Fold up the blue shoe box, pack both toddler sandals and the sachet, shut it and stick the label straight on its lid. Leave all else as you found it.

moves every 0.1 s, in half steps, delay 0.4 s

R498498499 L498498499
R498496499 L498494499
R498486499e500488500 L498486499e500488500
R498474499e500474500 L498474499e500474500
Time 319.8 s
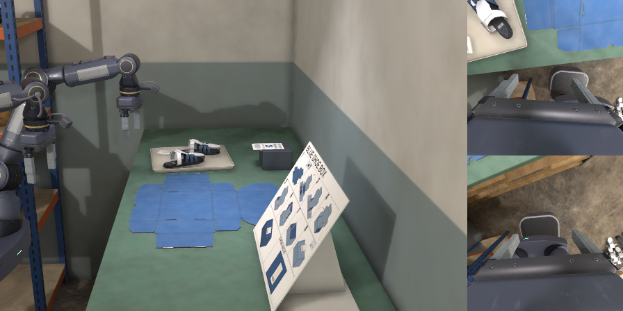C518 R370636628500600500485500401110e302587590 L414635733500600500485500401110e337592735

R497462501e500460500 L498462499e500460500
R497454501e502456501 L497452501e503458499
R498442499e502456501 L498442499e503456499
R498444499e502456501 L498444499e503456499
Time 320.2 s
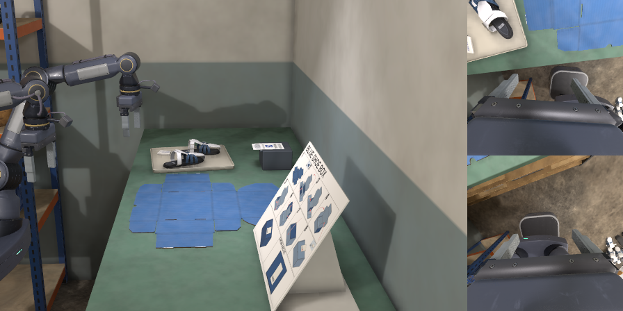C518 R370633628500600500485500401110e302584590 L414632733500600500485500401110e337590735

R498454499e500456500 L498454499e501456498
R498460499e500456500 L498458499e500456500
R498454499e500454500 L498452499e500456500
R498454499e500454500 L498452499e500456500
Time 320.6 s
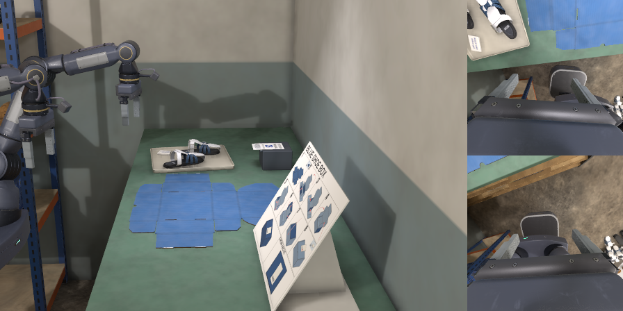C518 R370623628500600500485500401110e302575590 L414622733500600500485500401110e337581735

R498452499e500456500 L498452499e500456500
R498454499e500456500 L498454499e500456500
R498454499e500456500 L498454499e500456500
R497456501e500456500 L496456498e500456500
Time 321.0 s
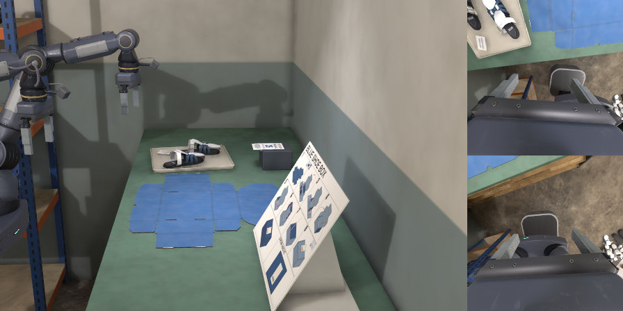C518 R370614628500600500485500401110e302566590 L414613733500600500485500401110e337571735

R498458499e500456500 L496456498e500456500
R496458498e500456500 L497456501e500456500
R496456498e501456498 L498456499e500456500
R498460499e501456498 L498460499e500456500
